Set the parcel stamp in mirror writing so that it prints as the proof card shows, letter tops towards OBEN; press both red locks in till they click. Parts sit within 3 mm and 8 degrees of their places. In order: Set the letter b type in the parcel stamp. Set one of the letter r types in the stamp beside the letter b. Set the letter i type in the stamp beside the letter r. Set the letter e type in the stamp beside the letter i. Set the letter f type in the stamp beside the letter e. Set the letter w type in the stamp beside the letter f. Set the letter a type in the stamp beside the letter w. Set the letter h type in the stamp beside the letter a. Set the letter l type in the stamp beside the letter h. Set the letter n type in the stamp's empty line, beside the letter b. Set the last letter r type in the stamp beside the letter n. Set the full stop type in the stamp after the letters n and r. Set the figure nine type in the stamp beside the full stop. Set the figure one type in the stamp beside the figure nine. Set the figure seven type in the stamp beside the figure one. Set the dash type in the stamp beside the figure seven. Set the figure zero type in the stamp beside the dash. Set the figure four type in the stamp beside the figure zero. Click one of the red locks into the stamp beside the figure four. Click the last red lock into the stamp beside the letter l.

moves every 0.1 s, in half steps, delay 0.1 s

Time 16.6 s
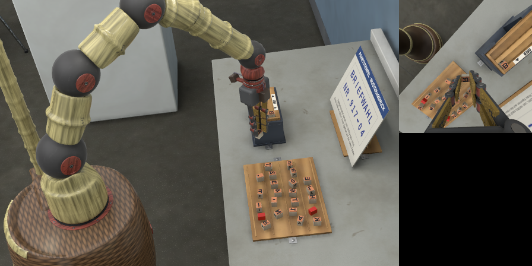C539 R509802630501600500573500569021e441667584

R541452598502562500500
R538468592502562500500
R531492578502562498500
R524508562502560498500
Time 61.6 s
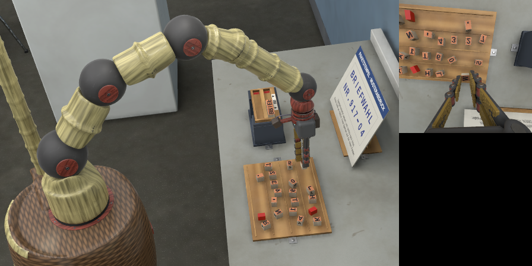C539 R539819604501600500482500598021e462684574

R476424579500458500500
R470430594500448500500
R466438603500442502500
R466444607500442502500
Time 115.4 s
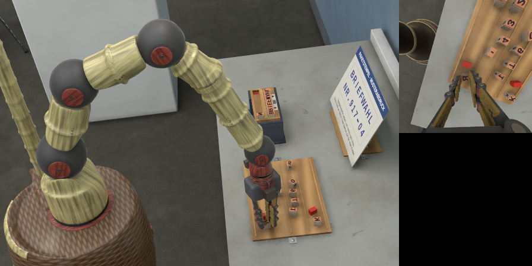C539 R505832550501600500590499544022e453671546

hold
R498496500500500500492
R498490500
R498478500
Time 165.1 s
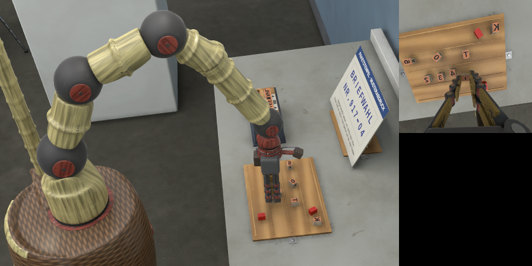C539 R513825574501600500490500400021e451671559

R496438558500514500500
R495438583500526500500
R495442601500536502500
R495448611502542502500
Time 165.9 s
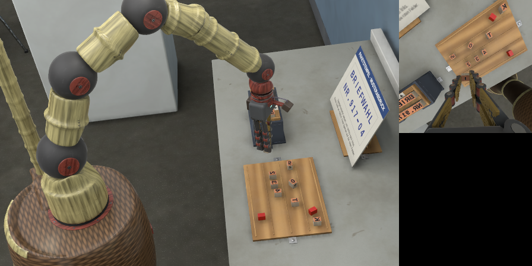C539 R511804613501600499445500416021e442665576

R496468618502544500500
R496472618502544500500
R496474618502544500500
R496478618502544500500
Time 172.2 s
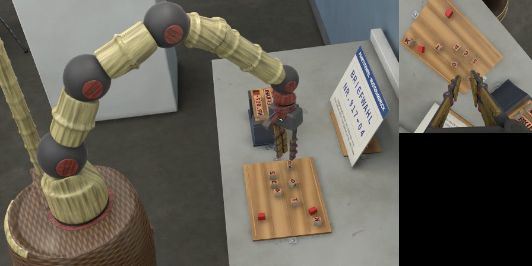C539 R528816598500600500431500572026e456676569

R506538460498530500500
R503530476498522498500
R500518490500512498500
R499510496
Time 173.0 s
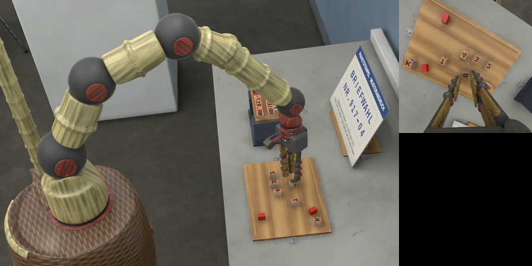C539 R530825590501600500446500584026e459681567

hold
hold
R498498500
R498498502
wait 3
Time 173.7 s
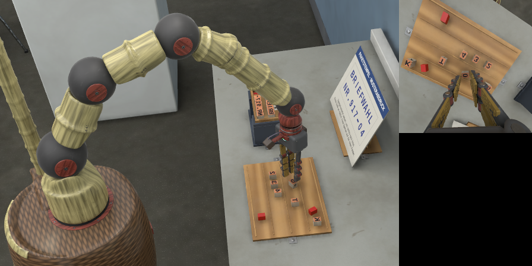C539 R530825591501600500446500584026e459681567

R498508498
R500520498
R498526498
R500520500
R496512497
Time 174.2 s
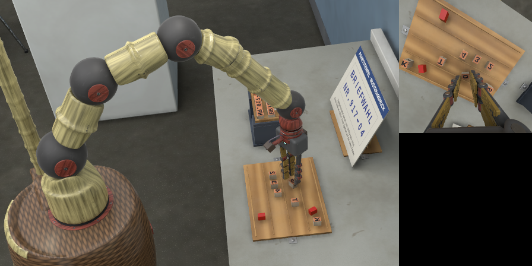C539 R530830590500600500446500584026e461684568

R498504498
hold
hold
R498496500500500500489
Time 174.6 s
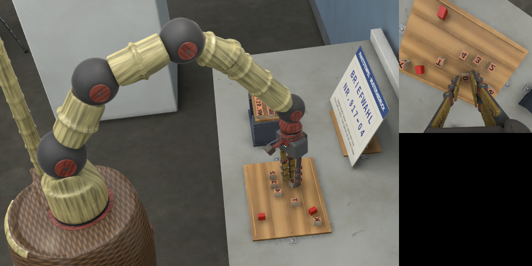C539 R530831590501600500446500584026e461684568

hold
hold
hold
hold
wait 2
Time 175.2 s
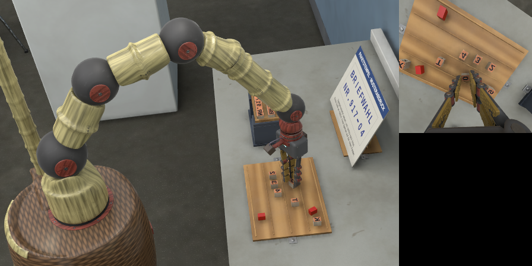C539 R530831590501600500446500584022e461684568

hold
R498498498500500500492
hold
R498490500
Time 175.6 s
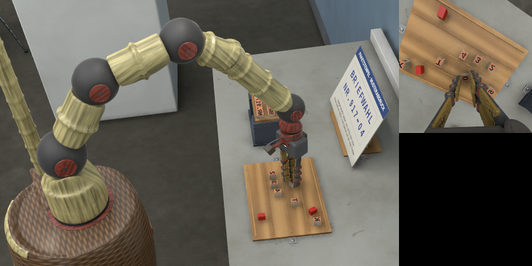C539 R530831590501600500446500584021e461685568

R498478500
R499458504
R496442509
R492432529500496500500
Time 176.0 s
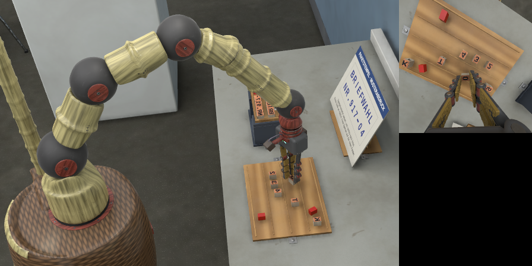C539 R529824591501600500446500584021e459680568

R485430554500488500500
R480432579498478500500
R476436597500470502500
R475440609500466502500
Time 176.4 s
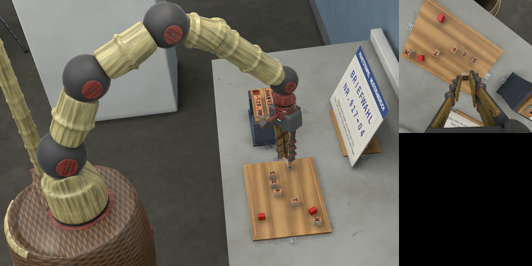C539 R526811606501600500435501576021e452673574

R475446613500464502500
R472452615500464500500
R472458615502464500500
R472462617502464500500
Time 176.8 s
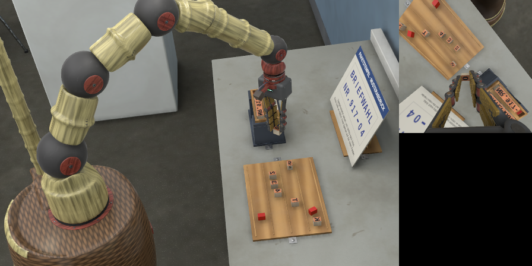C539 R520801630501600499418501557021e446672584

R472468617502464500500
R471474619502464500500
R471478619502464500500
R472484615502464500500
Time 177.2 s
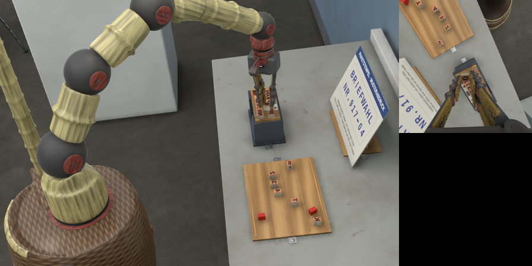C539 R515796655501600499406501535021e443676596

R474492607502464500500
R477502591502464500500
R481510574502464500500
R487518552502468498500
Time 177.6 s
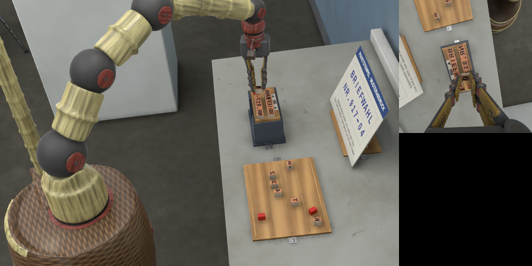C539 R510797675501600499400501510021e442683606

R492522531502474498500
R495520513502482500500
R497512504502492500500
R498506500
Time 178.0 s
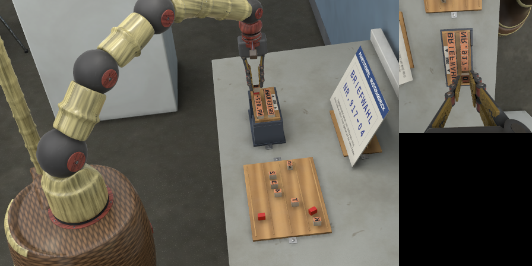C539 R509801680501600500400501496021e442688610

R496502497
hold
hold
hold
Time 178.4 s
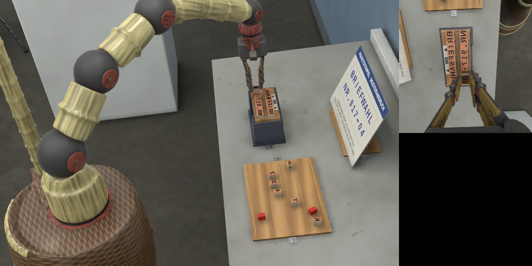C539 R509802680501600500400501497021e442688610

hold
hold
R499496496
R499496494
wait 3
R498506498
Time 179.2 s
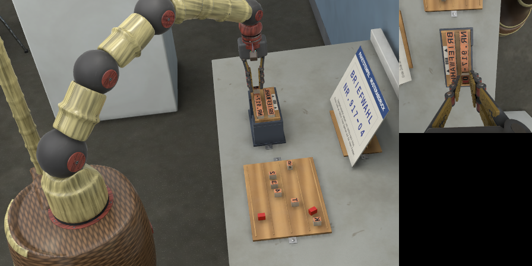C539 R509802679501600500400501497021e442688610

R499518496
R497526495
R499524496
R499516496
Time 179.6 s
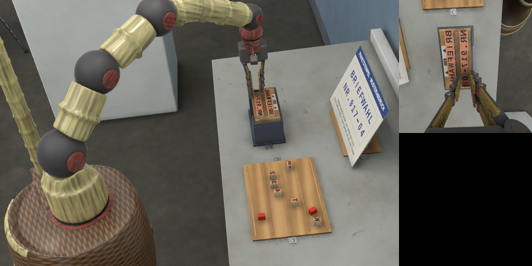C539 R509807679501600500400501497021e443690610

R499508494
R499500494
hold
hold
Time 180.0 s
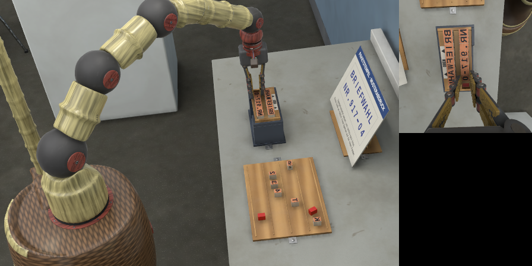C539 R509809679501600500400501497021e444691610

hold
R500496498500500500510
R500496498500500500505
hold
hold
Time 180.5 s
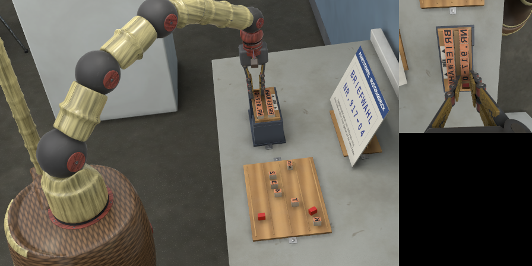C539 R509809679501600500400501497025e444691610

R499494496
R497482495
R498470491
R499460473
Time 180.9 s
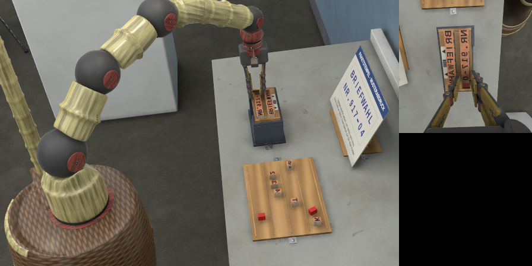C539 R509806678501600500400501497026e443689610

R502460449
R506468422
R506480401500502500500
R508492383
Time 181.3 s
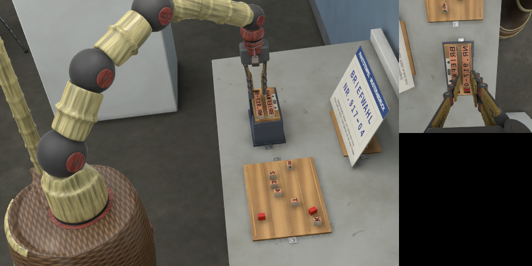C539 R510801664501600500400501497026e442680601

R507498375500502500500
R508506373
R506510373
R506516373498502502500
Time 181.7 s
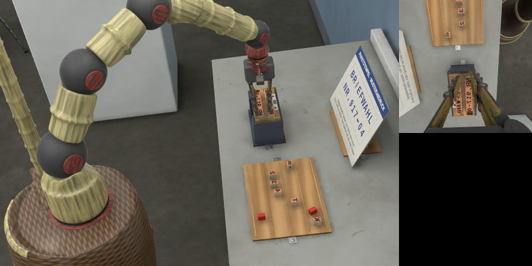C539 R512802639501600501400501498026e442671588

R508518373
R508524373498502500500
R507526375500502500500
R505532376
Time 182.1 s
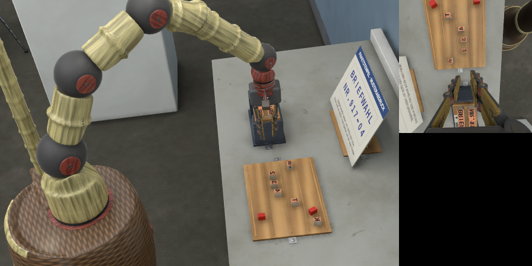C539 R514808614501600501400501499026e444668576

R507534379498502500500
R507538389498502500500
R506540403498502500500
R504542421498502500500
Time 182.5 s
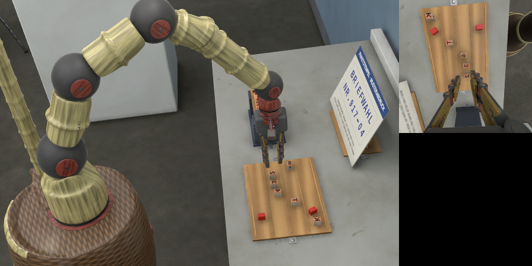C539 R516816592500600501400500501026e449669566

R504538440
R500534459498502500500
R499526475
R499518487
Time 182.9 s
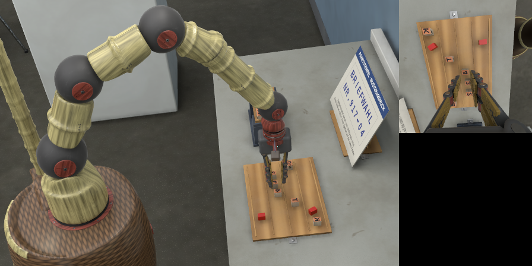C539 R517823582500600500400500502026e452673563

R499510496
R498504500
hold
hold
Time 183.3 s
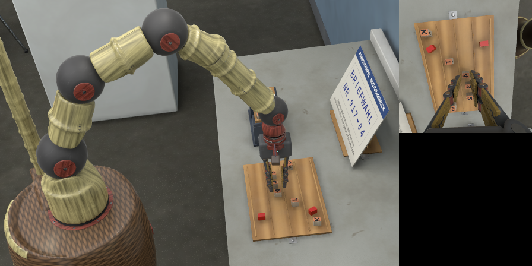C539 R517825582500600500400500502026e453674563

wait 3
R498498500
hold
hold
R498496500
hold
hold
R498508500
R498520500500502500500
R498526500
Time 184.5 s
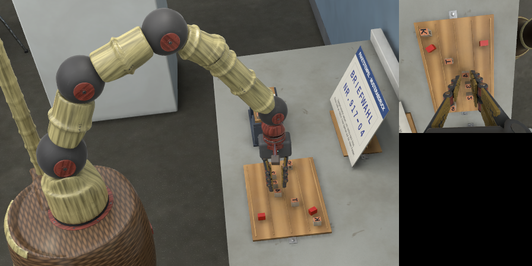C539 R517827582500600500400500502026e454676564

R500520498
R498512498
R498504498
hold
